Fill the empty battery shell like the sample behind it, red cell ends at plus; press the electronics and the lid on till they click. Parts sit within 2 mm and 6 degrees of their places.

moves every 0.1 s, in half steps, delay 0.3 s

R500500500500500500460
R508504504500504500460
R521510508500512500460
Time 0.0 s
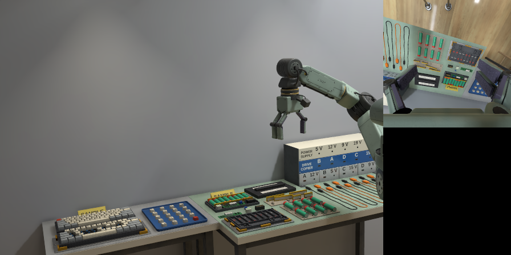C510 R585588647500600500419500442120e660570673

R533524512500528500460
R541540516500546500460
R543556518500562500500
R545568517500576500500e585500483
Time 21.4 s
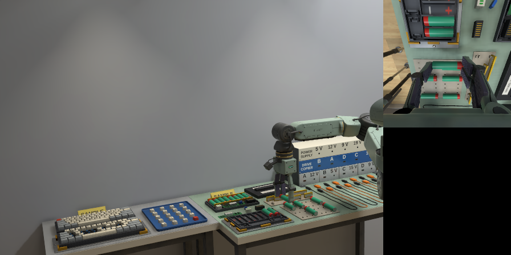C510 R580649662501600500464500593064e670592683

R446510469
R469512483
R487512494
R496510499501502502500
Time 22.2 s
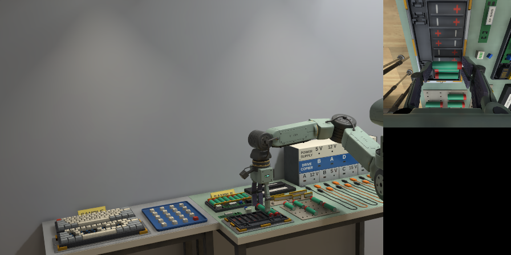C510 R558652649500600500465500594064e642591682

R502516499
R502518499
R500516500
R500516500
R499512498
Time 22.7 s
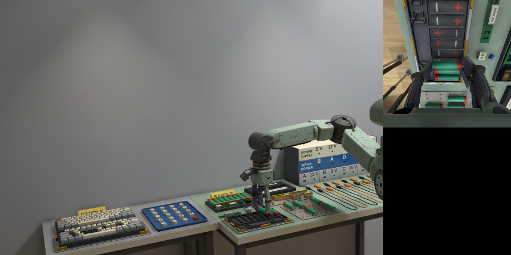C510 R558654649500600500464500593064e642592682

R499508498
hold
R502502499
hold
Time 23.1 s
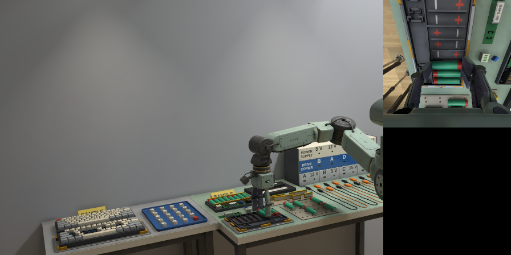C510 R558658649500600500464500593064e642593682

hold
hold
R500500500500500500510
R500500500500500500505
hold
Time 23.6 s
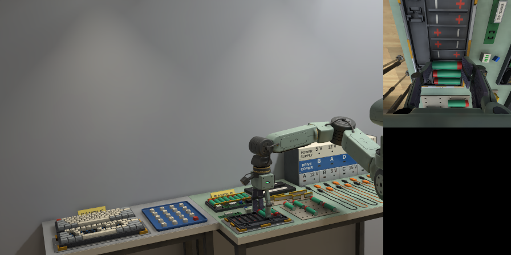C510 R558658649500600500464500593064e642593682

hold
R500490500
R500474500
R511466509
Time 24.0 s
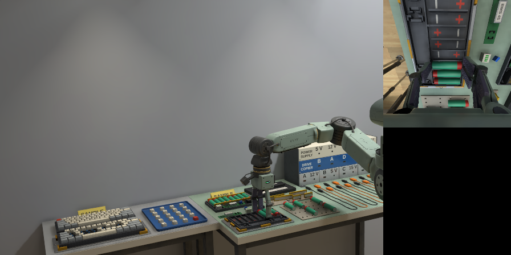C510 R558658649500600500464500593069e642593682

R532470521
R560478538
R584486553e596508511
R600494563
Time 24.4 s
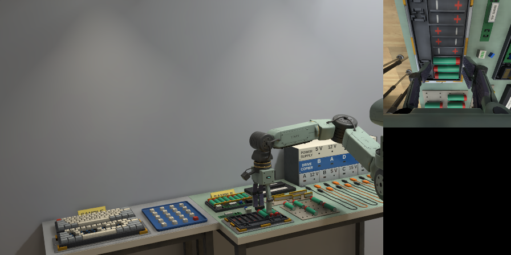C510 R561652651500600500464500593069e646591682

R605500565
R600504563
R587508554
R565510538499500498500
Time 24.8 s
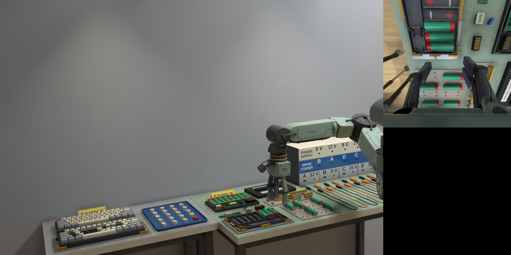C510 R581650664499600500464499593069e670593684

R544514526
R524514516
R508512506
R501508502
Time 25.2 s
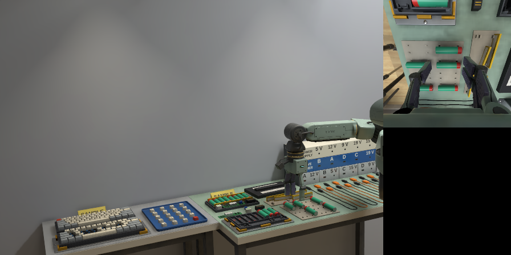C510 R596652672499600500464500593069e686597681

hold
hold
hold
R500506500
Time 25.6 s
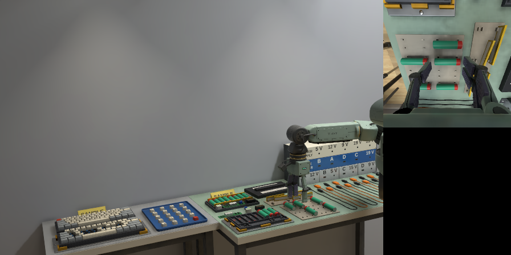C510 R597654673500600500464500593069e687597681

R500514500
R500518500
R498518501
R498514501
R500510500
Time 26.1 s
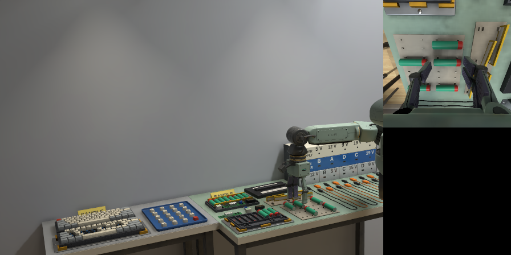C510 R597656673500600500464500593069e687598682

R502506499
R500504500500502500491
R500502500
hold
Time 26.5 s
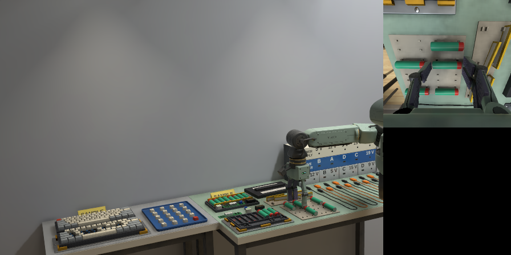C510 R597659673500600500464500593069e687599682

hold
hold
R500500500500500500495
R500498500
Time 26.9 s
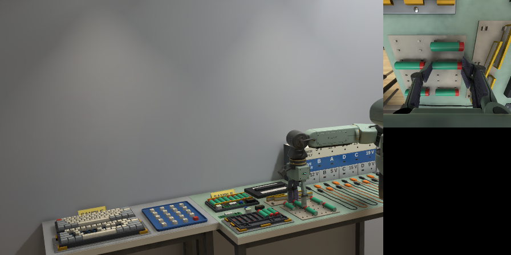C510 R597659673500600500465500594064e687600682

R500486500
R497472499
R482464489
R459464475
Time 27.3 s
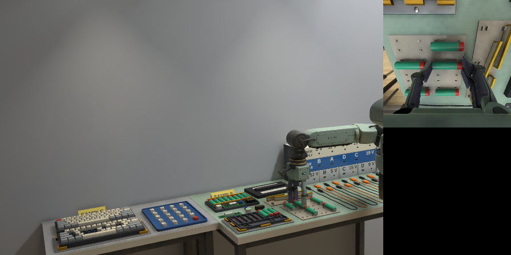C510 R597659673500600500465500594064e687600682

R426470459
R400476444
R384486432
R381494429
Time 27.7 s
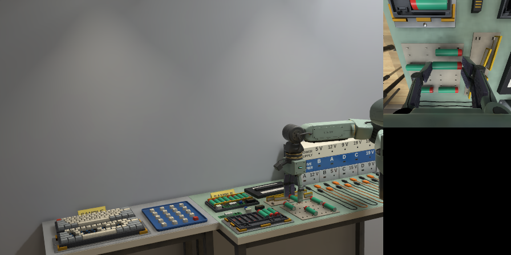C510 R588651668500600500465500594064e677594683

R391502436
R404506442
R427510456
R454512475
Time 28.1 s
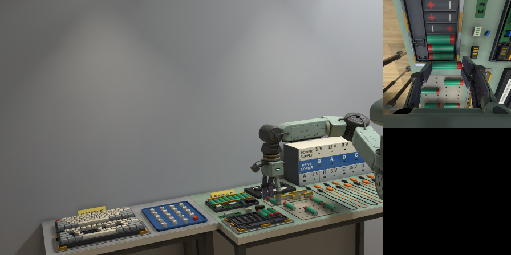C510 R567649656501600500465500594064e656591683

R480512490
R495512497
R500508500
hold
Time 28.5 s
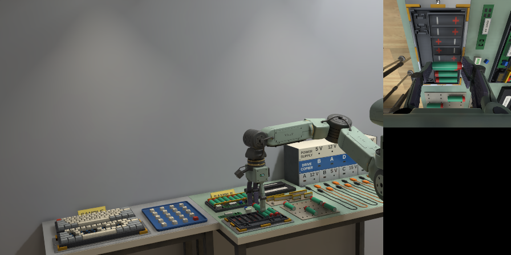C510 R553651647500600500465500594064e637591680

hold
R500508500
R500514500
R498518501
R498518501
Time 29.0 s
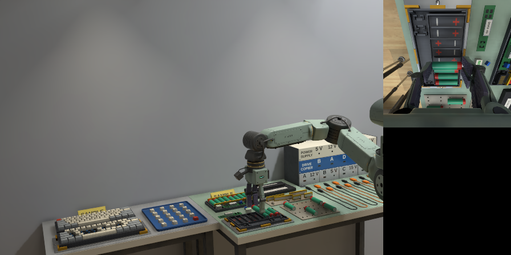C510 R553652647500600500465500594064e637592680

R499516498
R501512497
R501506497
R500504500
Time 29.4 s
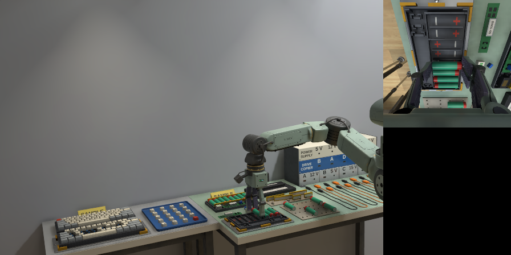C510 R553656647500600500465500594064e637593681

R500502500
hold
hold
R500500500500500500510
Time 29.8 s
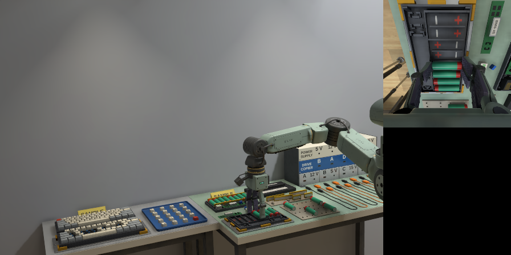C510 R553658647500600500465500594064e637594681

R500500500500500500505
hold
hold
R500490500
R500474500
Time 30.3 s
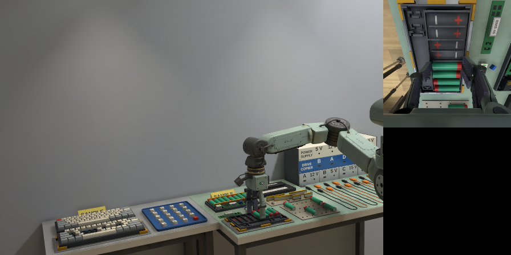C510 R553658647500600500465500594069e637594681

R509468501500512500500
R525476505500532500500e524488503
R543484509500558500500e540508513
R559490513500580500500e556502512
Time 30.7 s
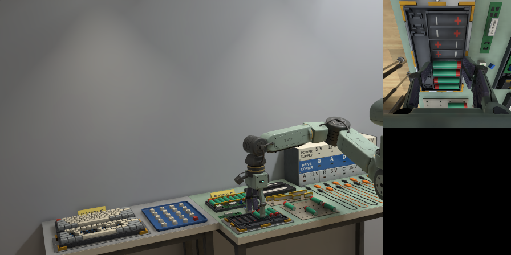C510 R553655647500600500465500594069e637593681

R567492514499594498500e568494510
R572494515499600498500e573502510
R574496516500604500500e578492502
R574498516500602500500e580500502
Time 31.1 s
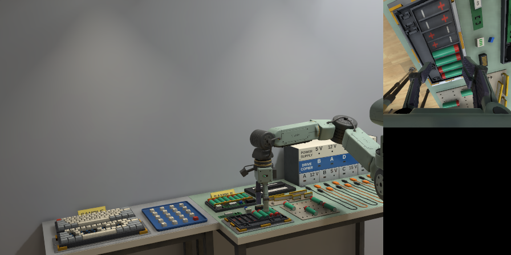C510 R563651649499600500513500599069e649591683

R576496516499604498500e579500498
R576500516497604499500e581494491
R576500516499602498500e581506491
R574500516499600498500e581502485
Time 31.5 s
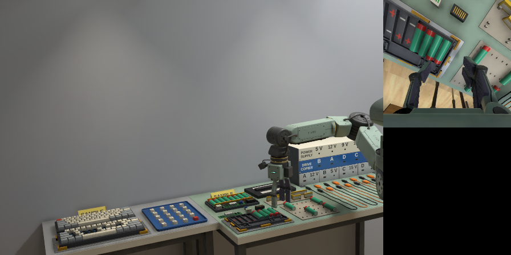C510 R579650652499600500577500563069e666591683

R574502516499600498500e584490475
R576502516499602498500e585506477
R576502516500598500500e585510471
R577504517499596498500e587492458
